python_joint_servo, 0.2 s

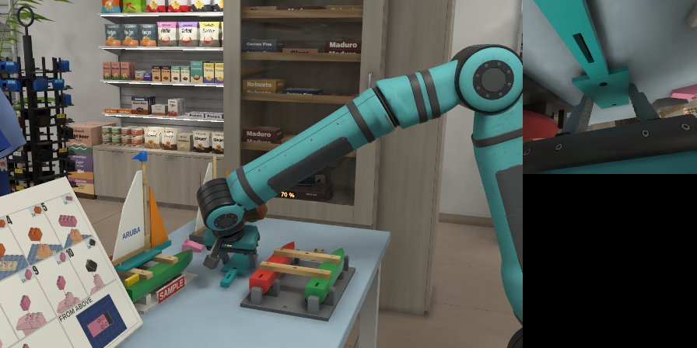R joints -6 13 109 -42 70 117, 720 -78 778, -2 -64 -77, 100 -4 0, 55. Base. Camera 432 1148 1258, 19 -96 -21, -98 -19 1
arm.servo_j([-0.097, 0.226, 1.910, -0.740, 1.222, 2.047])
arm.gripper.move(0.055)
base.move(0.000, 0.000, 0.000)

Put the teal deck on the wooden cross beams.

arm.servo_j([-0.097, 0.216, 1.898, -0.735, 1.239, 2.031])
arm.gripper.move(0.045)
